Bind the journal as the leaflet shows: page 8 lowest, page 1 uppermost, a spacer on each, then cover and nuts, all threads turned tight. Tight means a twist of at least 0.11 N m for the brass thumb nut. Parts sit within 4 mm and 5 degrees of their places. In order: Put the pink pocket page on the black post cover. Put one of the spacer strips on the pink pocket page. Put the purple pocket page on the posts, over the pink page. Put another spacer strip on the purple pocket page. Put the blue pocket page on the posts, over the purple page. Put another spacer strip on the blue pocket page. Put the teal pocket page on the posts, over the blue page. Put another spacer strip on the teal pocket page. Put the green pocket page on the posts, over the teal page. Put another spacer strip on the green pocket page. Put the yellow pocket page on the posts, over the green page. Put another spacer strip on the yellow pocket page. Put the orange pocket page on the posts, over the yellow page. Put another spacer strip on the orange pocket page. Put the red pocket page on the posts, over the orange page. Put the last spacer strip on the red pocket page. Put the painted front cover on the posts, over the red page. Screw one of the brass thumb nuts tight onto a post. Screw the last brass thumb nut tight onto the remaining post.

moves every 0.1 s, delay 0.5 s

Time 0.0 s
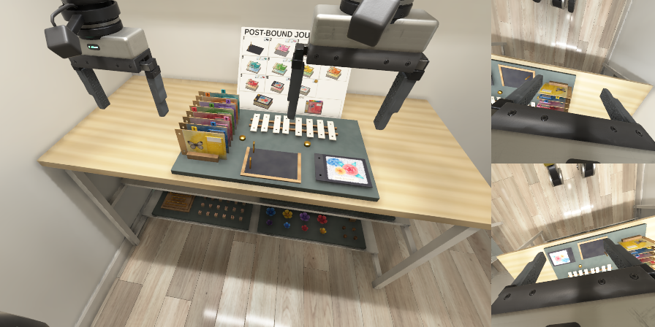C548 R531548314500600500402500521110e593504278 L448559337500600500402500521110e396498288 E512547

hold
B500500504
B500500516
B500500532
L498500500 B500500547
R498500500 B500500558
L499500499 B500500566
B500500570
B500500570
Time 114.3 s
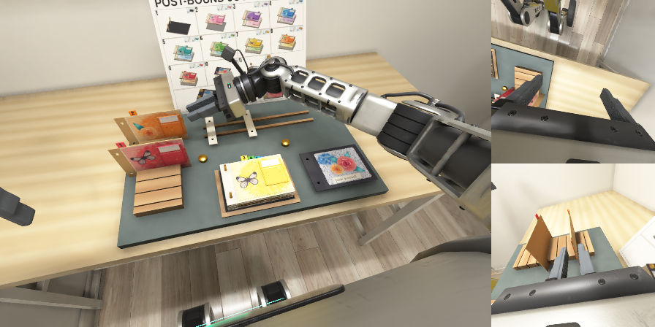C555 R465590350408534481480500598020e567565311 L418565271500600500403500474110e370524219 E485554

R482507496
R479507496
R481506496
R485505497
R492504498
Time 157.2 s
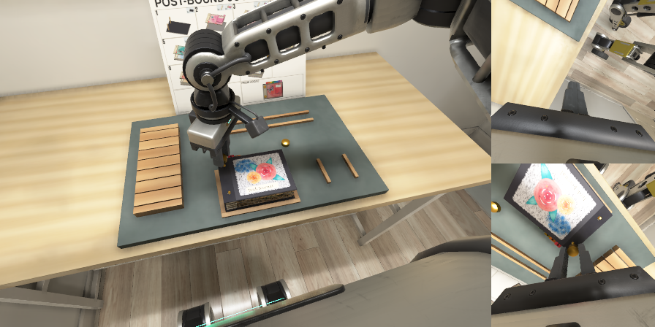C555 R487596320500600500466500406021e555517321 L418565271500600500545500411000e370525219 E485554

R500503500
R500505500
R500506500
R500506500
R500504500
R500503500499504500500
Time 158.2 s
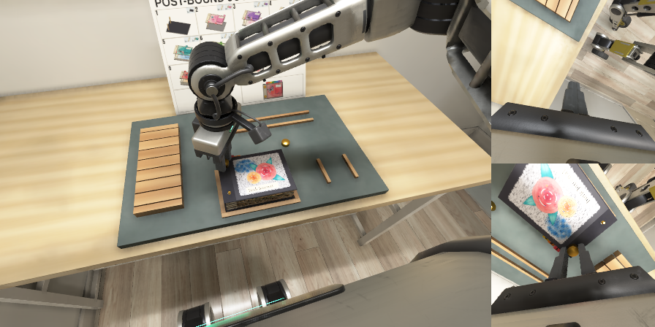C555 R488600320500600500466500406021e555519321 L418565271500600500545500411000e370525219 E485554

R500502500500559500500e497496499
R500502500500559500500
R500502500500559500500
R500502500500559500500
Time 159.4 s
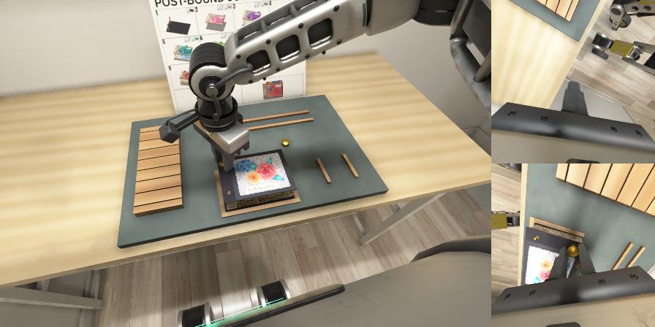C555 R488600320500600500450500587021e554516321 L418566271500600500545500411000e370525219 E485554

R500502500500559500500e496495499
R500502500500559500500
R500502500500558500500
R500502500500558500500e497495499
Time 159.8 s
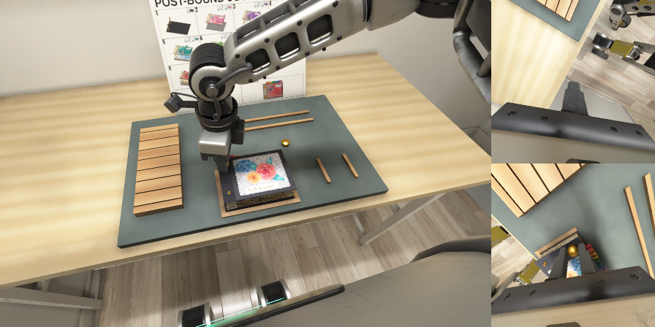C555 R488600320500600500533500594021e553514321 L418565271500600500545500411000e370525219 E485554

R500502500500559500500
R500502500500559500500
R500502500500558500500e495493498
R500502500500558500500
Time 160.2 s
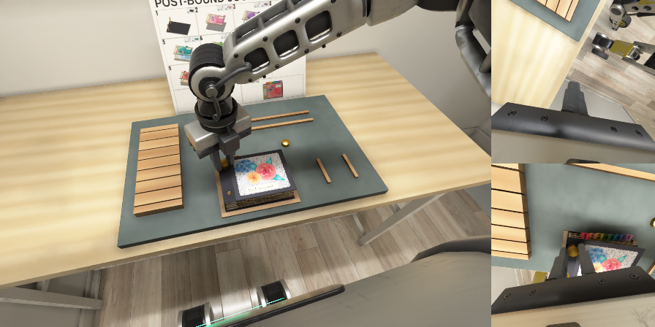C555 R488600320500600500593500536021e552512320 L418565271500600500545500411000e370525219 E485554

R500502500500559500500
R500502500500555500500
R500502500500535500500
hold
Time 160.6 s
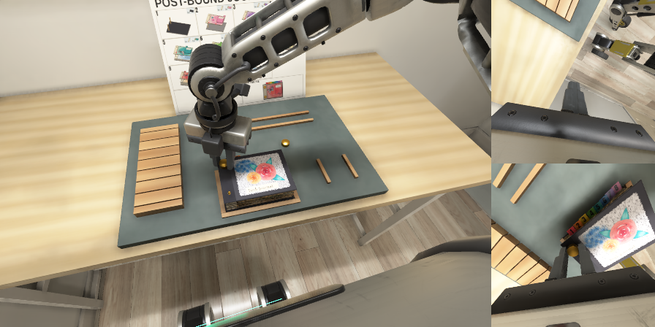C555 R488600320500600500588500453021e550509320 L418565271500600500545500411000e370525219 E485554

hold
hold
R500502500500500500510
R500502500500500500506
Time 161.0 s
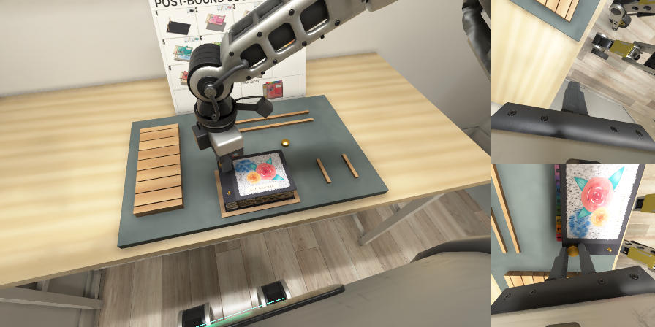C555 R488600320500600500535500406021e549507319 L418565271500600500545500411000e370525219 E485554

hold
hold
R500499500500487500500
R500497500500463500500e502500500
R500497500500446500500
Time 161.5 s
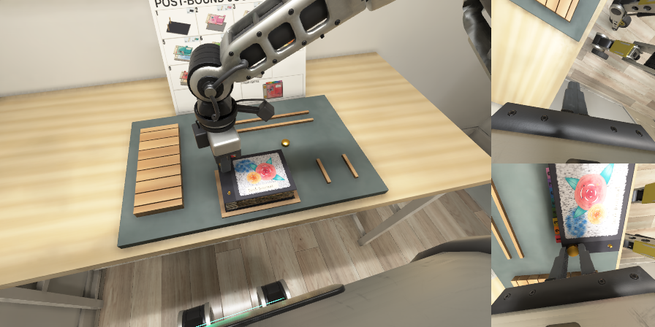C555 R488600320500600500533500406031e549507319 L418565271500600500545500411000e370525219 E485554

R500498500500441500500
R500500500500440500500
R500500500500440500500
R500500500500440500500
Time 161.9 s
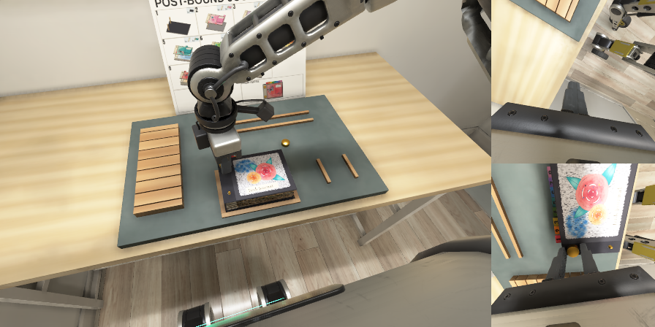C555 R488600320500600500547500412027e549507319 L418565271500600500545500411000e370525219 E485554

R500500500500440500500e503505501
R500500500500440500500
R500500500500440500500
R500500500500440500500
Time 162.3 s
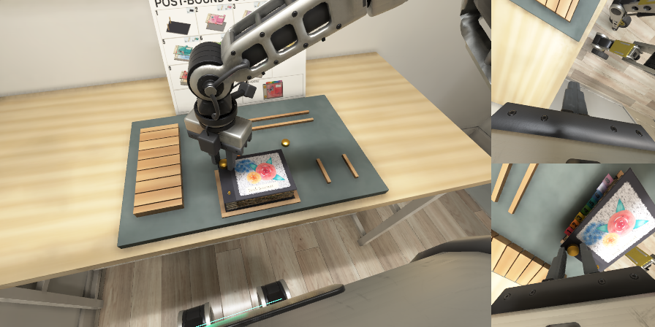C555 R488599320500600500598500479027e551510320 L418565271500600500545500411000e370525219 E485554

R500501500500440500500e502503501
R500500500500441500500
R500500500500441500500
R500500500500440500500
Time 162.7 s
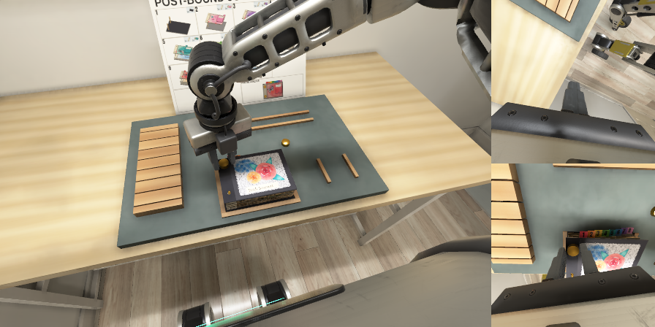C555 R488599320500600500578500563027e553513320 L418565271500600500545500411000e370525219 E485554

R500500500500440500500
R500500500500440500500e501502500
R500501500500440500500
R500500500500440500500
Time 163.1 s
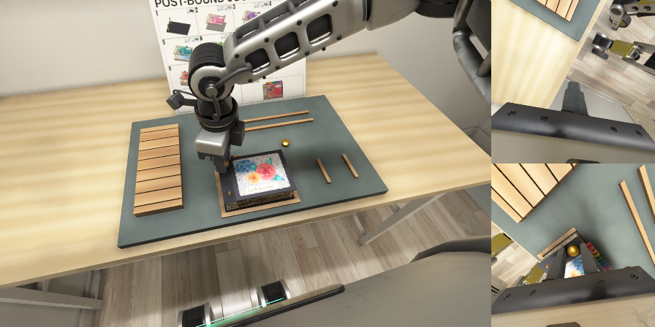C555 R488600320500600500501500600027e554515321 L418565271500600500545500411000e370525219 E485554

R500500500500440500500
R500500500500440500500e499501500
R500500500500440500500
R500500500500440500500
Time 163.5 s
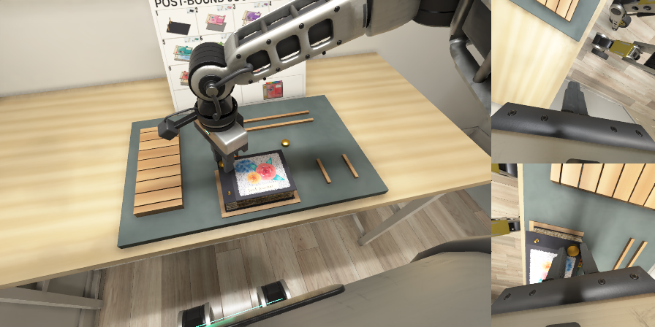C555 R488599320500600500423500563027e554516321 L418565271500600500545500411000e370525219 E485554

R500500500500440500500
R500500501500440500500
R500500500500440500500e498499500
R500500500500453500500
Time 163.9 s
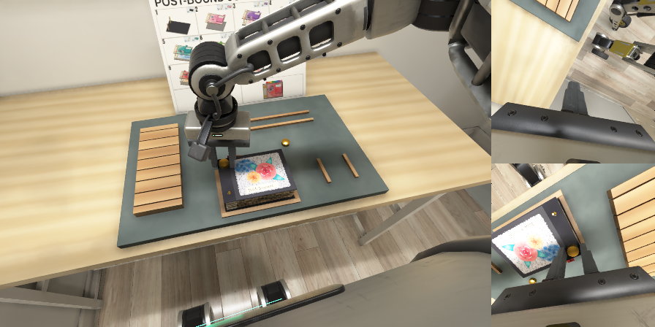C555 R488599320500600500402500480027e555517321 L418565271500600500545500411000e370525219 E485554

R500500500500477500500
hold
hold
R500500500500500500473
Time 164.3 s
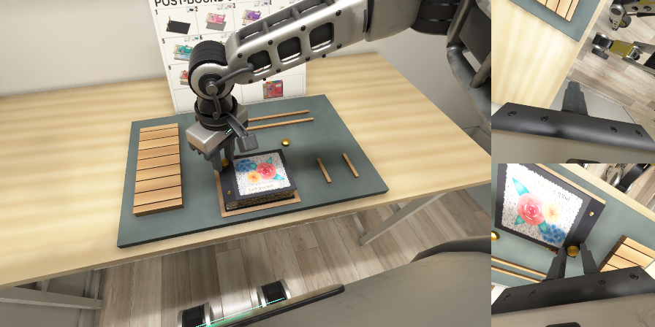C555 R488599320500600499454499411027e555519321 L418565271500600500545500411000e370524219 E485554

hold
hold
hold
R500500500500504500500
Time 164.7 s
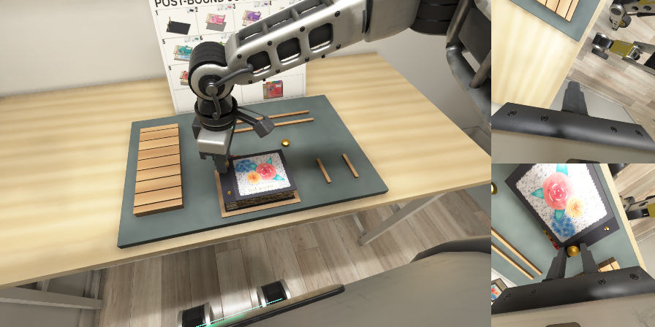C555 R488599320500600499484499401027e555519321 L418565271500600500545500411000e370525219 E485554

R500500500500525500500
R500500500500547500500
R500500500500558500500
R500500500500560499500
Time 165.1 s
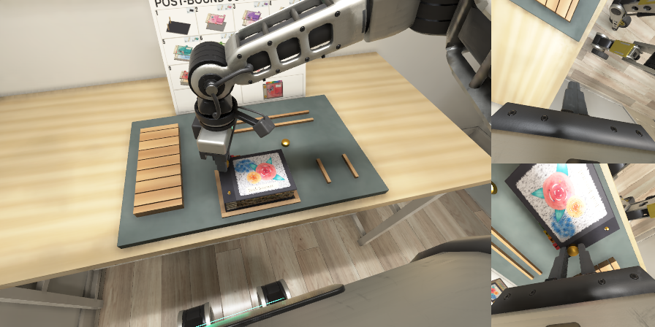C555 R488599320500600499484499401021e555519321 L418565271500600500545500411000e370525219 E485554

R500500500500560499500e497496500
R500500500500560499500
R500500500500560499500
R500500500500560499500e498495499
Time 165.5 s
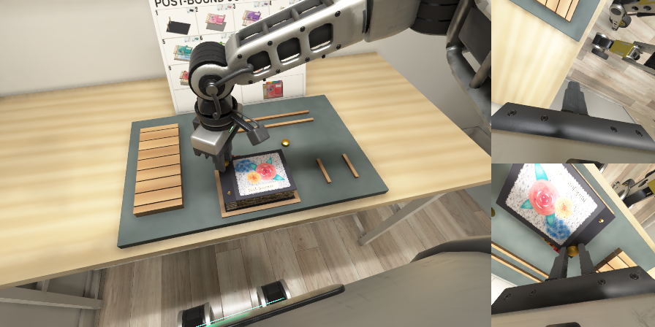C555 R488599320500600499442499419021e555519321 L418565271500600500545500411000e370525219 E485554

R500500500500560499500
R500500500500560499500
R500500500500560499500
R500500500500560499500
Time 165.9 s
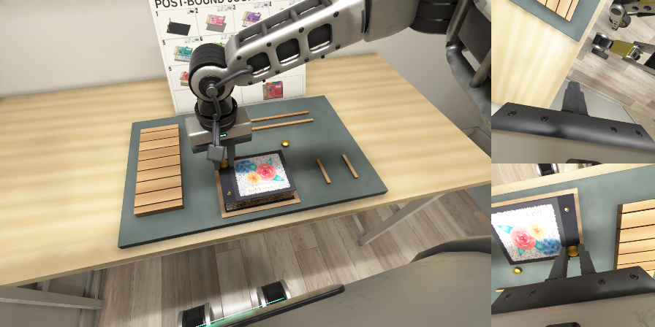C555 R488600320500600499400500494021e555519321 L418566271500600500545500411000e370525219 E485554

R500500500500560499500e497493499
R500500500500560500500
R500500500500560500500
R500500500500560500500
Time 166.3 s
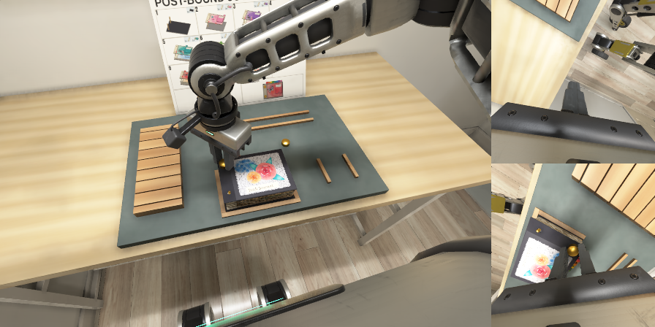C555 R488599320500600499433501574021e554516321 L418565271500600500545500411000e370525219 E485554

R500500500500560500500e498495499
R500500500500560500500
R500500500500560499500e495491498
R500500500500560499500
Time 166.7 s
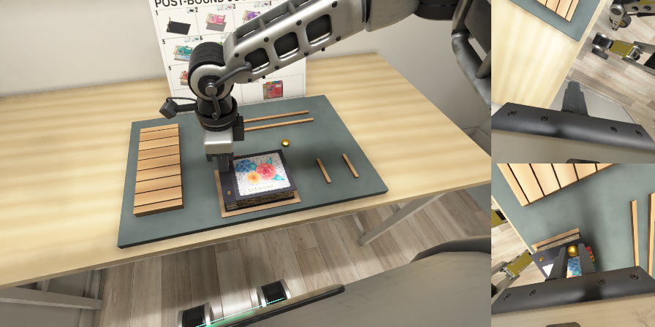C555 R488600320500600499515501599021e553514321 L418565271500600500545500411000e370525219 E485554

R500500500500560500500
R500500500500560500500
R500500500500560499500
R500500500500560499500e495492498
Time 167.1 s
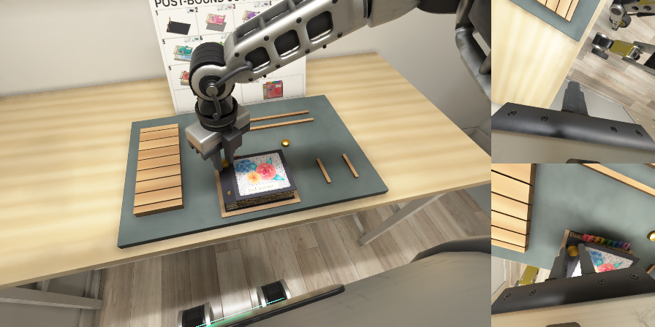C555 R488600320500600500586501551021e552512320 L418565271500600500545500411000e370525219 E485554

R500500500500560500500
R500500500500556500500
R500500500499535500500e495494498
R500500500499513500500
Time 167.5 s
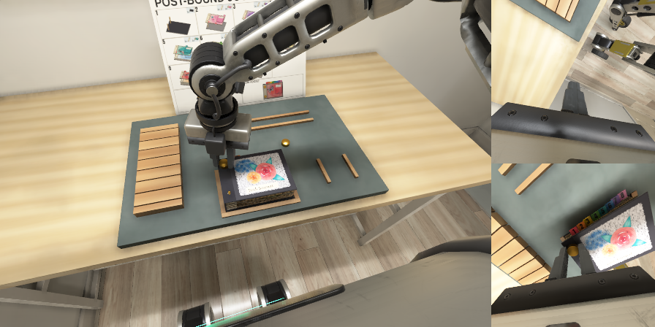C555 R488600320500600500594500465021e551509320 L418565271500600500545500411000e370525219 E485554

hold
hold
R500500500500500500510
R500500500500500500506
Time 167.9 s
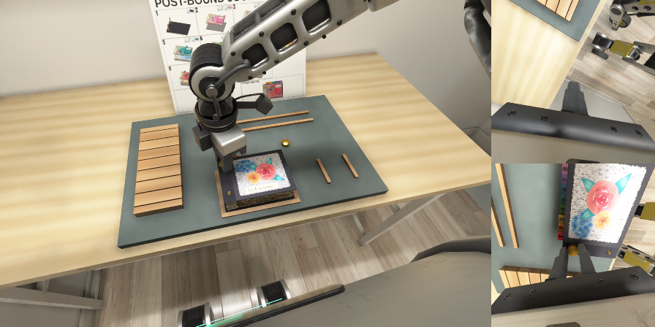C555 R488600320500600500538500407021e549506319 L418565271500600500545500411000e370525219 E485554

hold
hold
R500500500500496500500
R500500500500475500500
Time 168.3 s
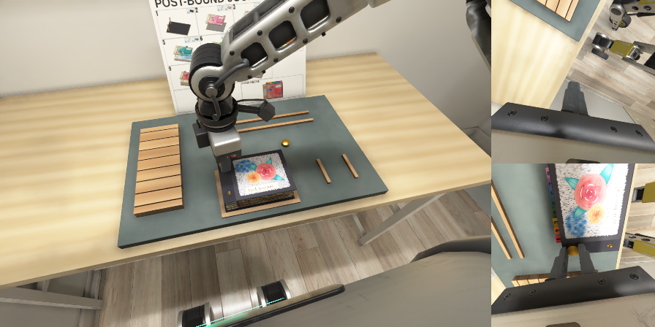C555 R488600320499600500533500406021e549506318 L418566271500600500545500411000e370525219 E485554

R500500500500453500500
R500500500500443500500
R500500500500440500500
R500500500500440500500
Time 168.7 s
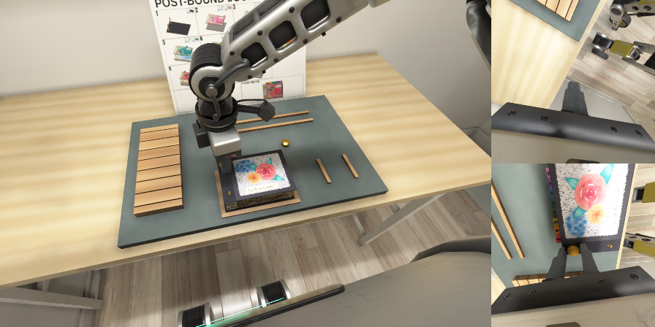C555 R488600320499600500534500406027e549506319 L418565271500600500545500411000e370525219 E485554

R500500500501440500500
R500500500500440500500e502504501
R500500500500440500500
R500500500500440500500
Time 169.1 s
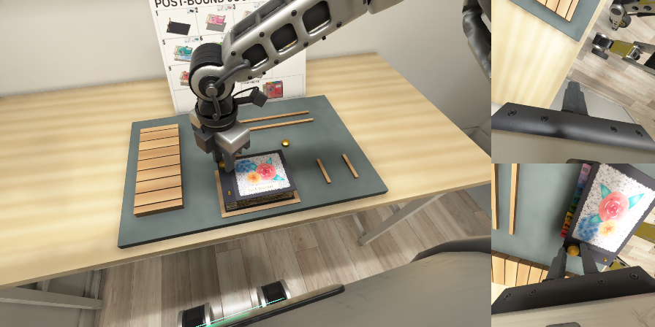C555 R488600320500600499585500448027e551509320 L418565271500600500545500411000e370525219 E485554

R500500500500440500500
R500500500500440500500
R500500500500440501500e501502500
R500500500500440500500
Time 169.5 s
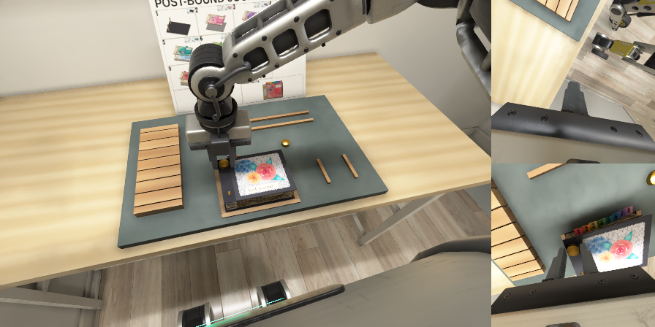C555 R488600320500600499594500534027e552512320 L418565271500600500545500411000e370525219 E485554

R500500500500441500500
R500500500500441500500
R500500500500440500500
R500500500500440500500
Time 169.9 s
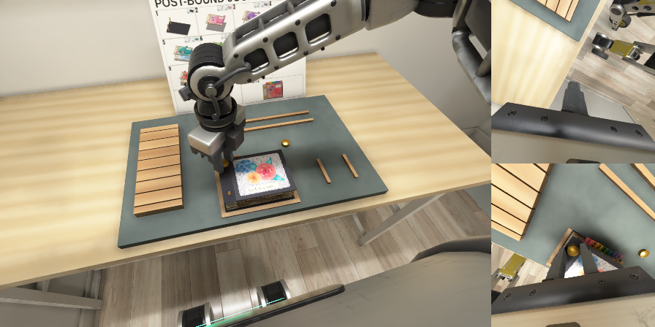C555 R488600320500600500533500594027e553514321 L418565271500600500545500411000e370525219 E485554

R500500500500440500500e499501500
R500500500500440500500
R500500500500440500500
R500501500500440500500
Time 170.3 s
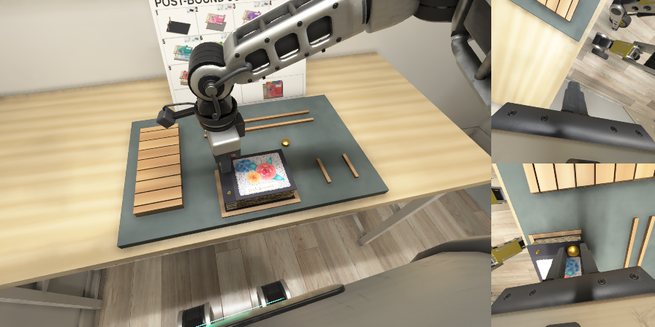C555 R488600320500600500448500585027e554516321 L418565271500600500545500411000e370525219 E485554

R500500500500440500500
R500500500500440500500e499500500
R500500500500440500500
R500500500500440500500
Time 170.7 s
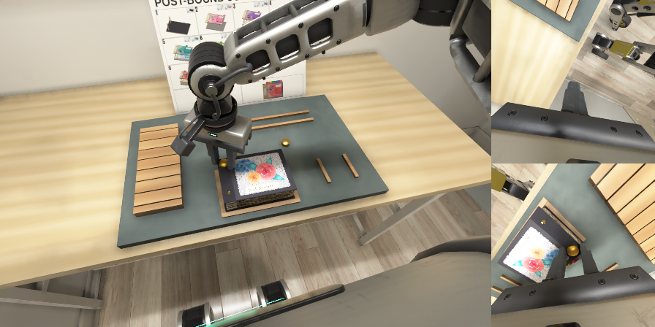C555 R488599320500600500401500513027e555517321 L418565271500600500545500411000e370525219 E485554

R500500500500444500500
R500500500500465500500
hold
R500500500500498500500
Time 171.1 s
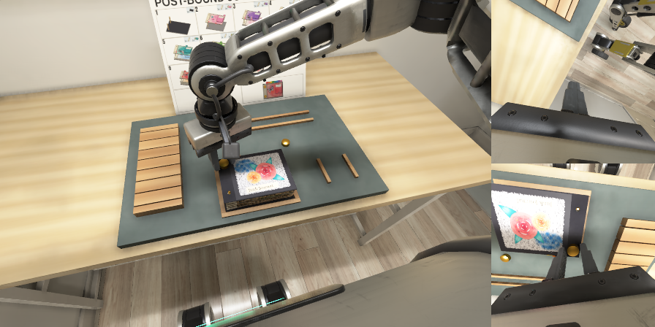C555 R488600320500600500428500431027e555518321 L418565271500600500545500411000e370525219 E485554

hold
hold
R500500500500500500473
hold
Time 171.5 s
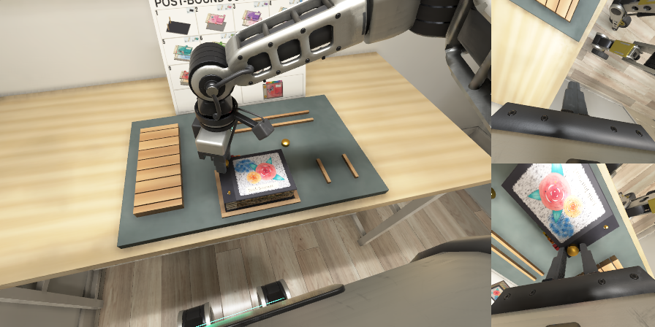C555 R488600320500600500483500401027e556520321 L418565271500600500545500411000e370525219 E485554

hold
hold
R500500500500505500500
R500500500500525500500
